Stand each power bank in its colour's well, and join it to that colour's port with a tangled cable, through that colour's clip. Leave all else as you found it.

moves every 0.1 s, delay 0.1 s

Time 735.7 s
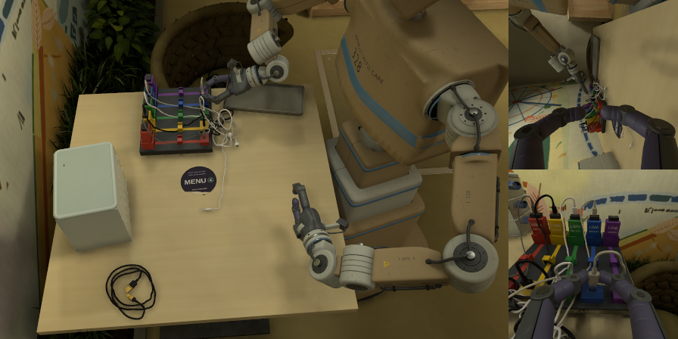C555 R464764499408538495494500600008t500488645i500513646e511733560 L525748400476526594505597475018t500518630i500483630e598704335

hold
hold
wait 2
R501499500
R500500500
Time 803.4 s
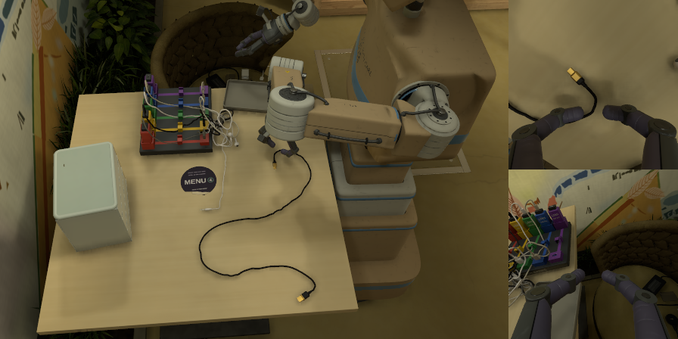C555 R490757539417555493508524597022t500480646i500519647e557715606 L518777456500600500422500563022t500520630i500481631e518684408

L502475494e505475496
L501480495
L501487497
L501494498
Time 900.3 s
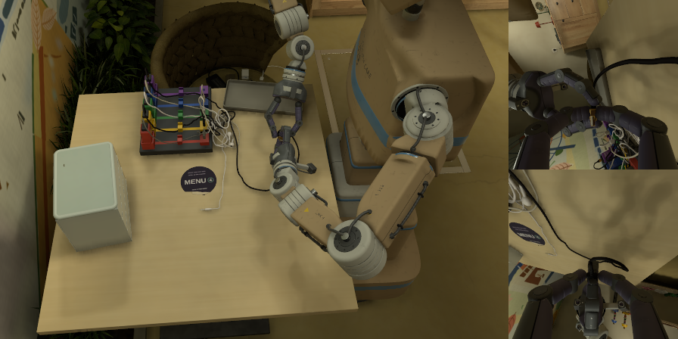C555 R519758455480569430597524495014t500483646i500514646e516702556 L519759455498529596476593472002t500510629i500491631e550711346

Rt500501500i500499500
Rt500516493i500479489
Rt500531484i500461473
Rt500539474i500451457 Lt500484489i500528476
Ri500452458 Lt500494497i500512494
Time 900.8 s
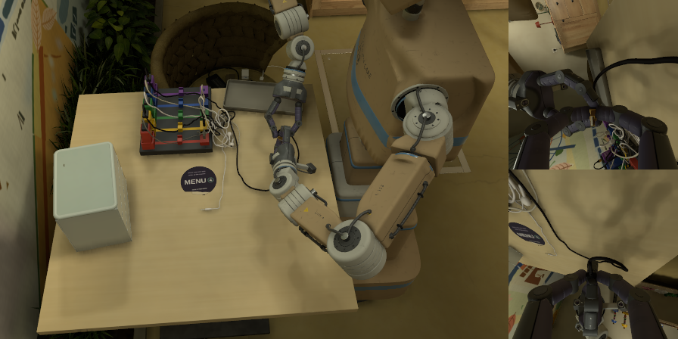C555 R519758455480569430597524495009t500484645i500510646e516702556 L519759455498529596476593472002t500510629i500491631e550711346

Lt500501500i500499500
Rt500536476i500451458 Lt500503500i500497500
Lt500505500i500495500
Lt500510500i500491499
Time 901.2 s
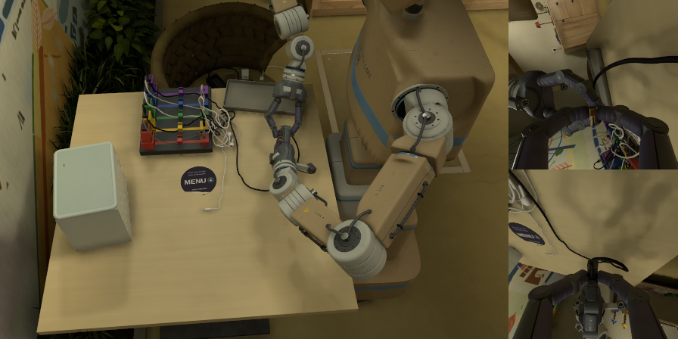C555 R519758455480569430597524495008t500486645i500511645e516702556 L519759455498529596476593472007t500512630i500488632e550711346

Lt500506500i500491499
Li500495499
Li500499500
Li500501500
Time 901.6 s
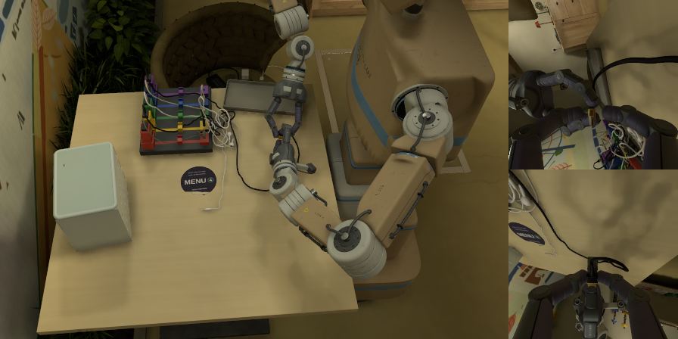C555 R519758455480569430597524495008t500486645i500511645e516702556 L519759455498529596476593472021t500519630i500481631e550711346

hold
L501498499i500501500
L501497496
R501499503 L502495489
R500499506 L502492482
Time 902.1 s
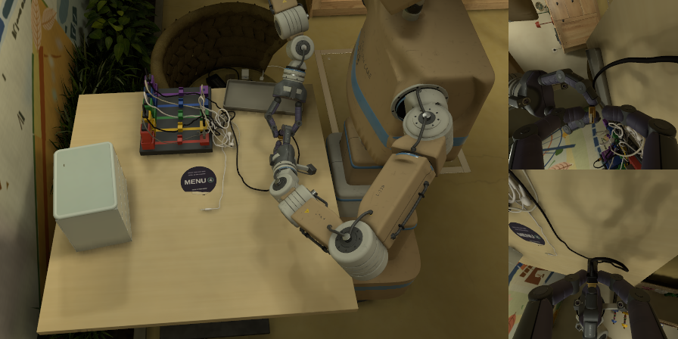C555 R519758455480569430597524495008t500486645i500511645e516702556 L519759453498529596476593472020t500519630i500482631e550711345

R499499512501499501500 L499489479500498497500
R497497518503498503500 L495487480500494492500
R492491524506496506500 L489485486501489485500
R487485528509494510500 L483483494502485479500
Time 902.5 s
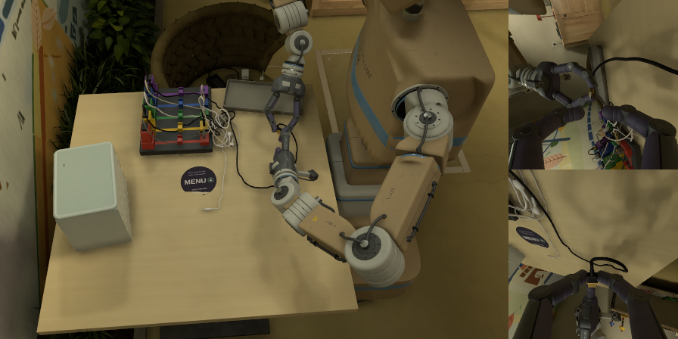C555 R518758461479570432596527498008t500486645i500511645e516701560 L517754444494529595487595470020t500519630i500482631e556707340

R484480531511493513500e503462513 L480482498503483476500
R482477532513492514500 L479482501504481475500
R481477533514491515500 L478481502505480474500
R481480534515489516500 L478482503506480473500
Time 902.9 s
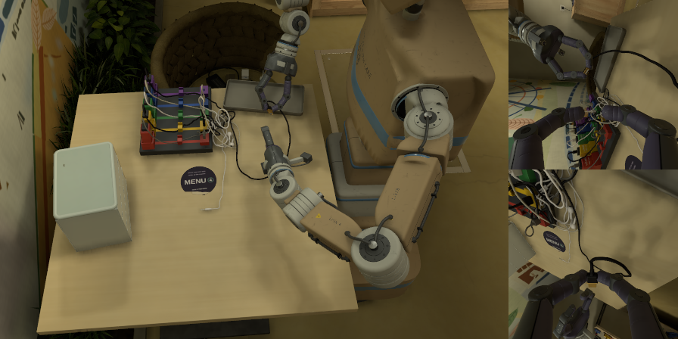C555 R511749475472577442589544515008t500486645i500511645e518686566 L507747443480530593529593476020t500519630i500482631e558705339

R481487534517488518500 L479487506508479474500
R482493534519487520500i500451457 L480492510509479475500e488500506
R482498533521486521500 L482498516510480476500e483505510
R482500533521485521500 L482503520511480476500e480511514
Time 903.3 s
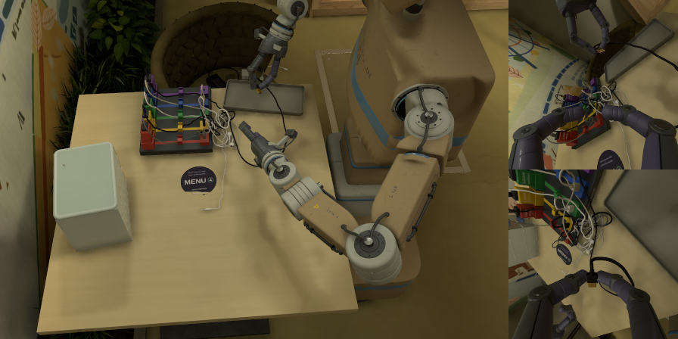C555 R502745490460581457569557544008t500486645i500511645e522675571 L497742446464531588567575501020t500519630i500482631e556704340

R482501534522484522500 L482505522513479476500
R482502534522485522500 L482506522514479477500
R482502533521486522500e502496501 L482506522514479478500
R481502530521486521500e502495500 L483505522515479479500
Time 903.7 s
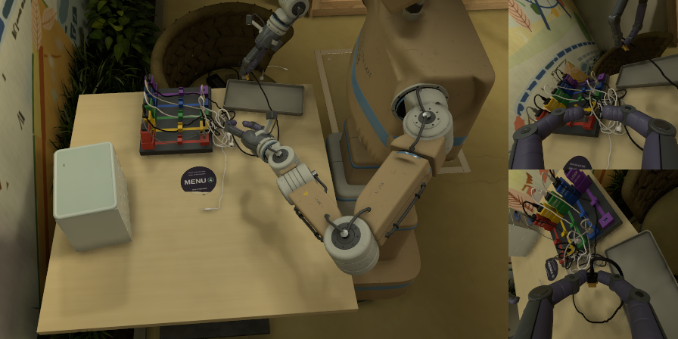C555 R494746505443577472536554576008t500486645i500511645e523672572 L489745456449531580583543536020t500519630i500482631e547710347

R478505524521488521500e497497490 L484506521516480480500
R475509516520491521500e491502478 L485506519515482483500
R470512510520493521500e485511466 L488504515512486487500
R468513504519495521500e482524462 L493502509508491492500
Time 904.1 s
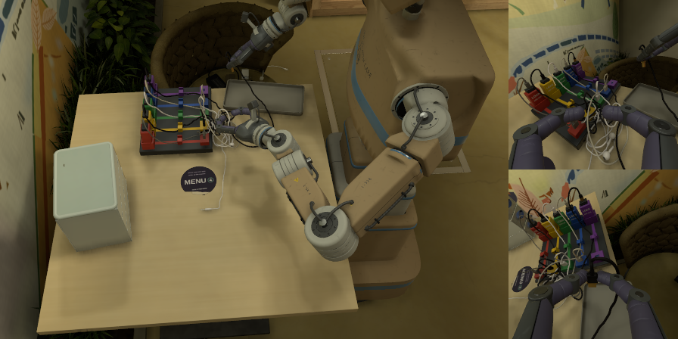C555 R482749516424564484507533594008t500486645i500511645e522671568 L481748464437531571576508564020t500519630i500482631e540718358

R469515501518496521500e485534463 L498500505504495496500
R471517500517496519500
R477517499513497515500
R483517499508499510500e497517486
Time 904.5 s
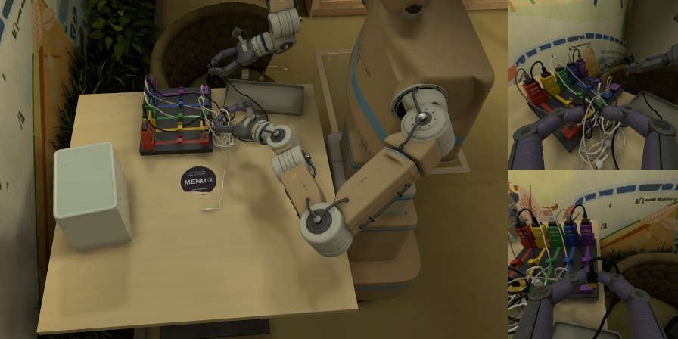C555 R468756517410543493495506600008t500486645i500511645e516682554 L480749466434531569572500569020t500519630i500482631e538721361

R490515497503500505500e498506487
R496512494 L501499500
R500507491
R501503490
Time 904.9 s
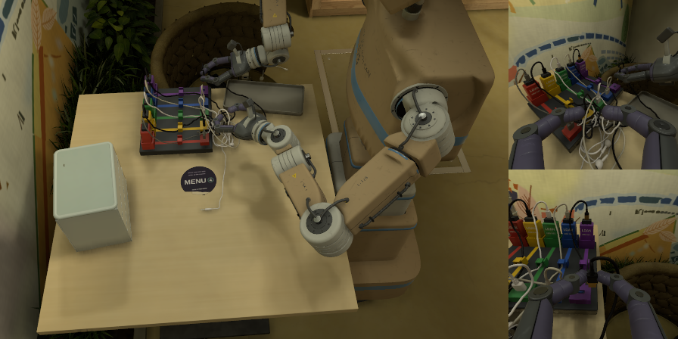C555 R463762515407538495494500600008t500486645i500511645e514687549 L480749466434531569572501569020t500519630i500482631e538721361

R502501491
R502500494
R502499497
hold
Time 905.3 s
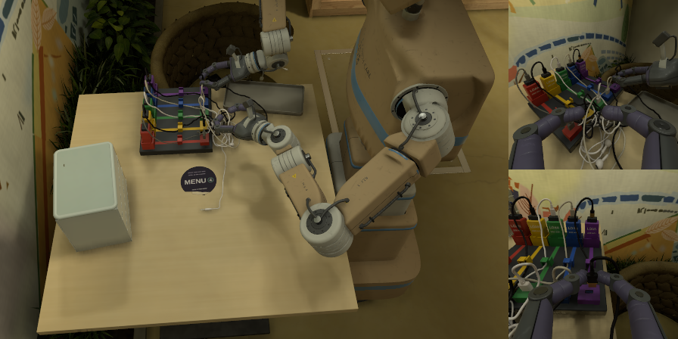C555 R463763512408538495494500600008t500486645i500511645e514689546 L480749466434531569573501569020t500519630i500482631e538721361

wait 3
R503498499
R504498499
hold
hold
